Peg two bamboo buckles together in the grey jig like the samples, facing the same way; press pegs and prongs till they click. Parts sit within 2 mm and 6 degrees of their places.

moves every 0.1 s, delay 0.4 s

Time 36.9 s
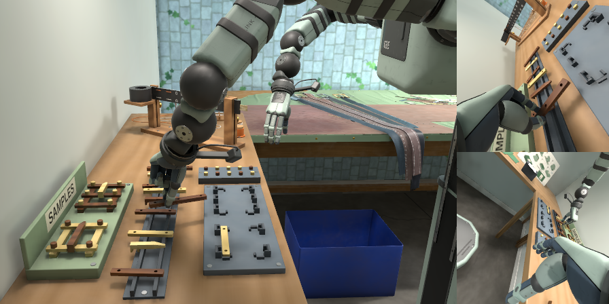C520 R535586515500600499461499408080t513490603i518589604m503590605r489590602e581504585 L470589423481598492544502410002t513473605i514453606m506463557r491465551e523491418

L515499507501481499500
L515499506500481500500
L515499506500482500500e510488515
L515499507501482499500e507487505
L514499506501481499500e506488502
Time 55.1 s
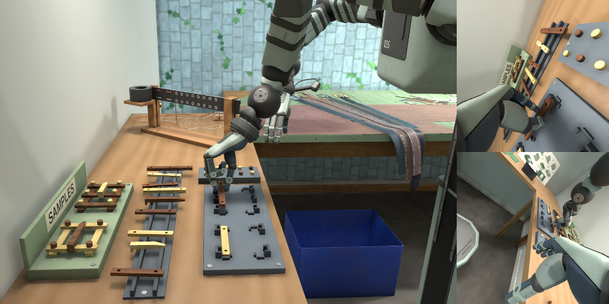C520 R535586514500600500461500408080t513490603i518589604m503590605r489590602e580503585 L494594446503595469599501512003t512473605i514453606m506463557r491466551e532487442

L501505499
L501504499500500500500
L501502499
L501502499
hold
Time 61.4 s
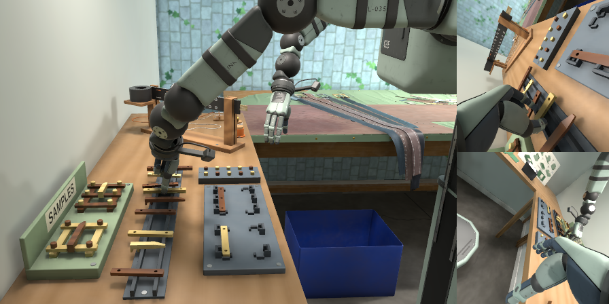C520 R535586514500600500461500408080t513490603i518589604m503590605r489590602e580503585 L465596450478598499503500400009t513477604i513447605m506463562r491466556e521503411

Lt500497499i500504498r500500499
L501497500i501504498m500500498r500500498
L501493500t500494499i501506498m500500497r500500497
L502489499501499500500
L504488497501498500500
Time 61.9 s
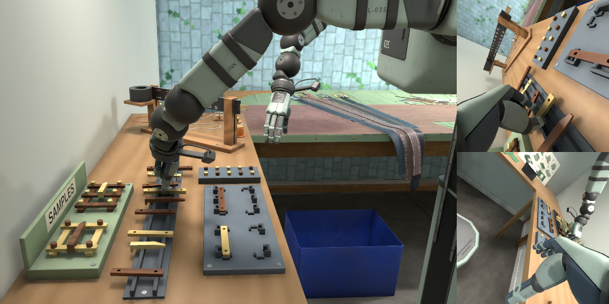C520 R535586514500600500461500408080t513490603i518589604m503590605r489590602e580503585 L465596450478598499503500400003t513473605i513452606m506463562r491466556e521503411

L508490493500494500500
L512493488500489500500
L517495484500485500500m500500499r500499499
L520498481500483500500
L520499480500482500500
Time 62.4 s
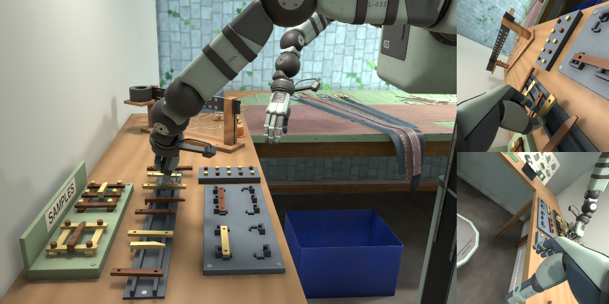C520 R535586514500600500461500408080t513490603i518589604m503590605r489590602e580503585 L465593450478598499505500400003t512473605i513452606m506463559r491466553e522499411

L520499480500481500500
L520499481500481500500
L520500481500481500500
L520500480500481499500
L520499480500481499500
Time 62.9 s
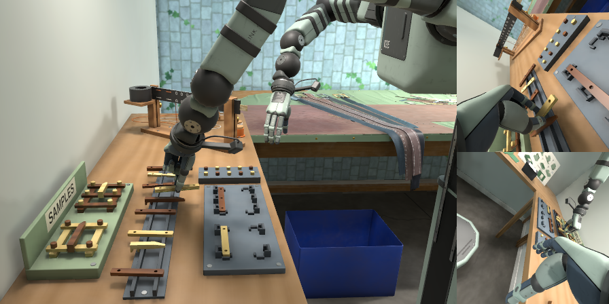C520 R535586514500600500461500408080t513490603i518589604m503590605r489590602e580503585 L473591441479598494531501405003t512473605i513453606m506463558r491465552e524486410

L519499481500482500500
L519499481499482500500
L519499481499481500500
L520500481500481500500
L520500480500481500500
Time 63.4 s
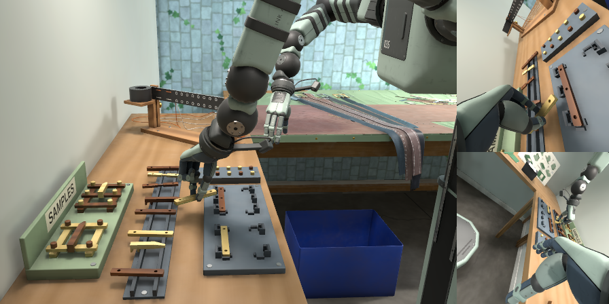C520 R535586514500600500461500408080t513490603i518589604m503590605r489590602e580503585 L483591431483598487563501422003t512473605i513453606m506463558r491465552e526478408

L519499480500481500500
L519499480500482500500
L520500480500482500500
L520500480500481500500
L519500481500481500500
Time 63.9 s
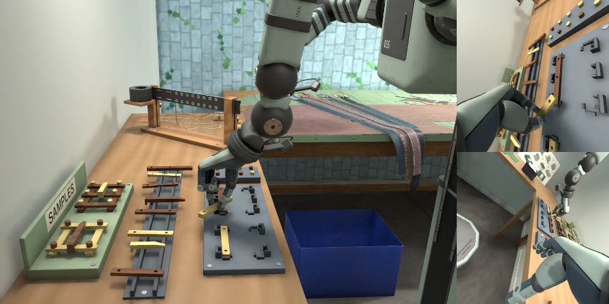C520 R535586514500600500461500408080t513490603i518589604m503590605r489590602e580503585 L493591421489598482586501449003t512473605i513453606m506463558r491465552e527475407

L519500481500481500500
L518502481500482500500
L516503483500484500500
L513504487500487500500
L509504491500491500500
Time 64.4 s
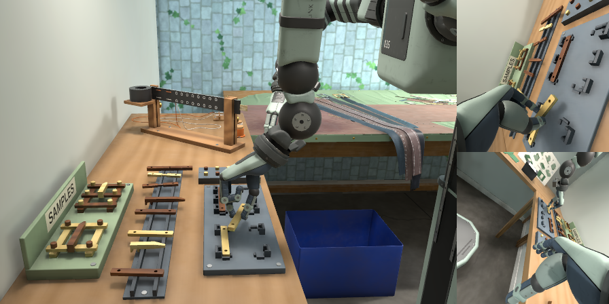C520 R535586514500600500461500408080t513490603i518589604m503590605r489590602e580503585 L503591410495598479598501480003t512473605i513453606m506463558r491465552e528474409

L505504494500495500500
L503503497
L502501498
hold
hold
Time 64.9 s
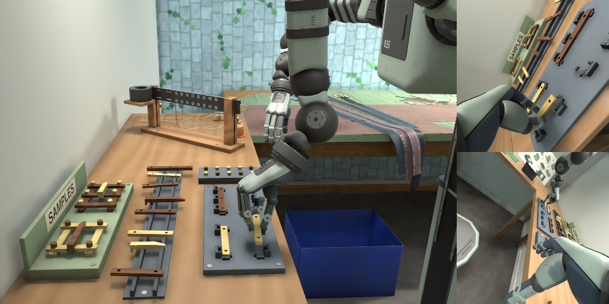C520 R535586514500600500461500408080t513490603i518589604m503590605r489590602e580503585 L510592403500598479600501506003t512473605i513453606m506463558r491465552e526478413

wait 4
L500500499500499500500
L499500499500498500500
L499501499500497500500
L499503499
L500504499500499500500
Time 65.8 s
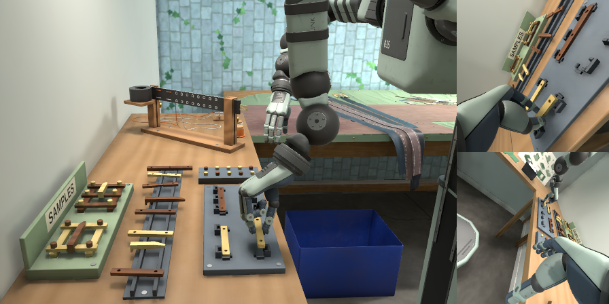C520 R535586514500600500461500408080t513490603i518589604m503590605r489590602e580503585 L511593402501598479600501508003t512473605i513453606m506463558r491465552e526479414

L501506499
L501506499
L501506499
L501504499
L501503499
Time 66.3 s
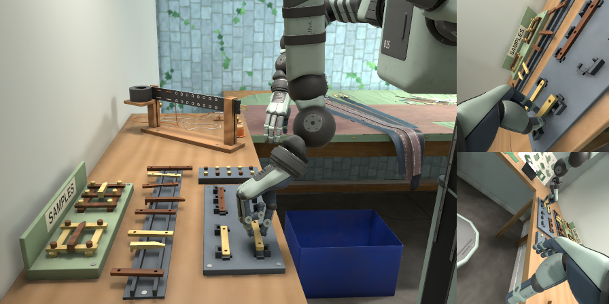C520 R535586514500600500461500408080t513490603i518589604m503590605r489590602e580503585 L510595402502598479599501512003t512473605i513453606m506463558r491465552e526480414

L501502499
L501502499
hold
hold
L501501499501500500500t500497499i500502499
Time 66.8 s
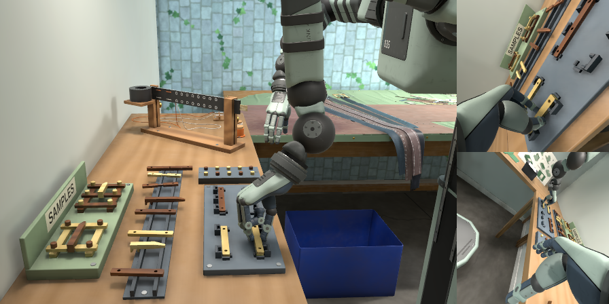C520 R535586515500600500461500408080t513490603i518589604m503590605r489590602e580503585 L510597402502598478599501512003t512474605i513453606m506463558r491465552e525483415

L501500499502500500500t500501500i500501500
Li500499500
L501500499501500500500
Lt500501500i500498500
Li500498500
Lt500505500i499494500
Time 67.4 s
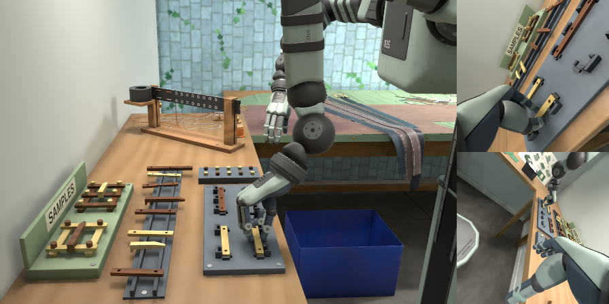C520 R535586515500600500461500408080t513490603i518589604m503590605r489590602e580503585 L510597402502598480599500511004t512474605i513452606m506463558r491465552e525483414

L501499499t501508499i499488499m500500502r500501502
L501496499t501509499i499487499r500501503
L501492499t501504500i500494500m500500503
L500489500t500499500i500499501r500500502
L499487503500502501500t500497500m499500502
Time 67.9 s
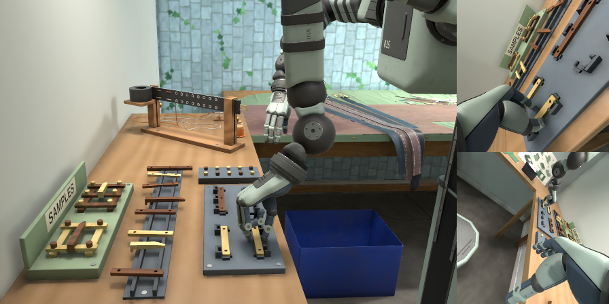C520 R535586514500600500461500408080t513490603i518589604m503590605r489590602e580503585 L510597402502598480599500511007t512476605i513450605m506463558r491465552e525483413

L495489509500506501500t500497500i500502500
L489493517500511501500
L485496523499514501500
L483498527499516501500
L482499529499517501500
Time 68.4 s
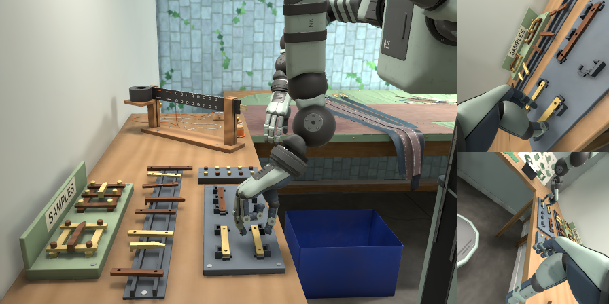C520 R535586514500600500461500408080t513490603i518589604m503590605r489590602e580503585 L510593403501598480599501511017t513482604i513440606m506464562r491466555e526479413

L482499529499518501500
L482499529499518501500
L482500529499518501500
L482500529499518501500
L482500528499518501500
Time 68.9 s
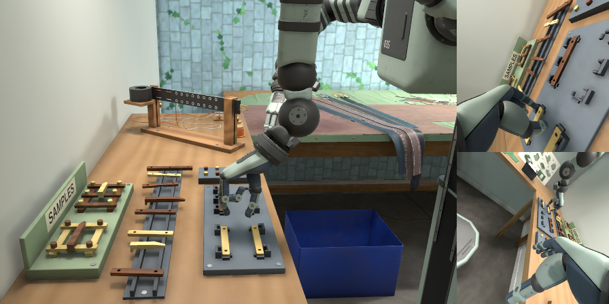C520 R535586515500600500461500408080t513490603i518589604m503590605r489590602e580503585 L501591415495598479599502485015t513480605i513441605m505464562r491466555e528475415

L482499528499518501500
L482499528499517501500
L482500529500517501500
L482500529500518501500
L481500528499518501500
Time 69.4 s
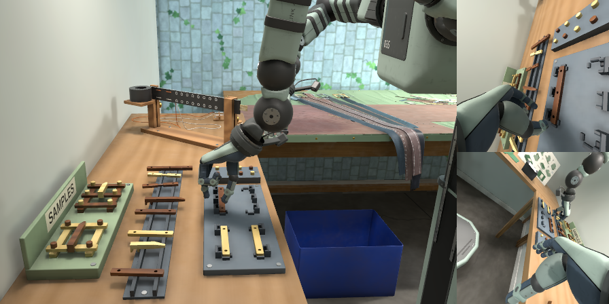C520 R535586514500600500461500408080t513490603i518589604m503590605r489590602e580503585 L491591431487597480588502453015t513480605i513441605m505464562r491466555e528476419

L481499528499517501500
L482500528499517501500
L482499528499518502500
L482500528499518501500
L481499528500517501500
